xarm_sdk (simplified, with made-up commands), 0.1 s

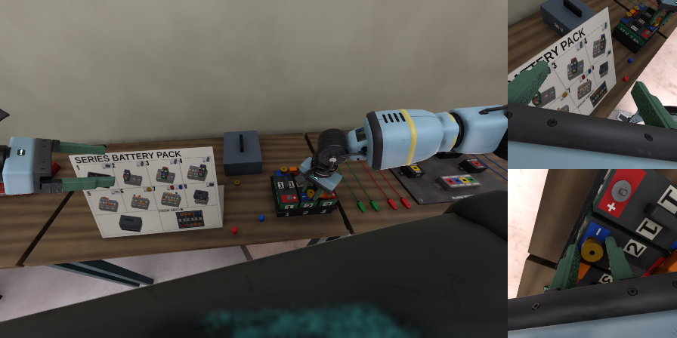R 392 -276 125, 1 0 -100, 84 54 1, 34. L 446 259 335, 36 -74 -57, -90 -43 -1, 110. Base. Camera 121 -17 615, 64 -14 -75, -22 -98 0
right.set_servo_cartesian([391.6, -276.4, 125.4, 179.5, 0.4, 122.6])
right.set_gripper_position(266)
left.set_servo_cartesian([446.3, 258.9, 335.0, -179.4, -55.1, -65.0])
left.set_gripper_position(850)
base.move(0.0, 0.0, 0.0)

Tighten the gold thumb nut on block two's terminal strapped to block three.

right.set_servo_cartesian([391.4, -276.9, 124.7, 179.2, 0.0, 100.2])
right.set_gripper_position(127)
left.set_servo_cartesian([446.2, 258.9, 334.6, -179.5, -55.1, -64.9])
base.move(0.0, -0.1, 0.0)
